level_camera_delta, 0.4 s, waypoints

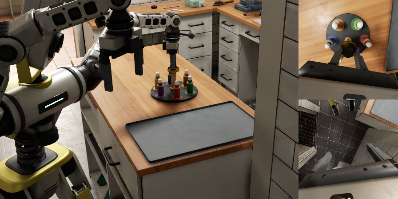R -84 416 1002, 0 100 0, 60 0 80, 110. L 75 705 1828, 0 100 0, -13 0 -99, 38. Base. Camera 848, -2 43 90, 100 5 0

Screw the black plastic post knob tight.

R500500500 L500500500500535500484 B500500500
